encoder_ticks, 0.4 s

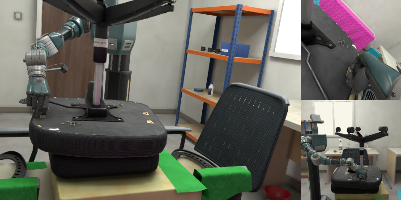R joints 63 1 -64 47 62 -47 -13, 695 139 821, 6 6 -100, 64 76 9, 3, tips 18 33 106, 18 59 108, 6 44 73, -10 41 66, -21 40 60. Torso joints 672. Camera 1526 888 1144, -91 -37 -21, -40 91 11
2770,2061,1317,2584,2751,1513,1901,3,18,33,106,18,59,108,6,44,73,-10,41,66,-21,40,60,672

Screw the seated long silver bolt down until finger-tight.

2770,2061,1317,2583,2751,1513,1901,0,7,35,106,28,57,108,6,44,73,-10,41,66,-21,40,60,672
